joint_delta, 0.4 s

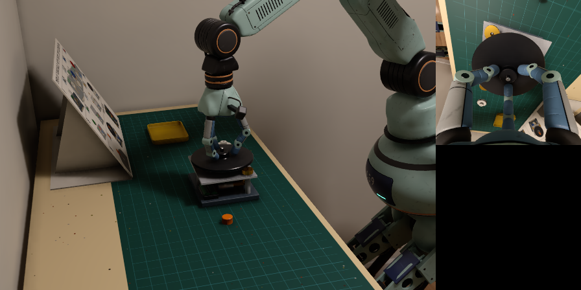R joints -17 24 82 -4 64 33, 509 152 100, -1 -1 -100, 97 -26 -1, 38, tips 0 -27 147, 24 14 147, -24 14 146. Torso joints 187. Base. Camera 779 1306 621, -20 -90 -40, -97 23 -3

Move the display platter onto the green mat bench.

R500503502500495499476t500508500i495497500m506496500
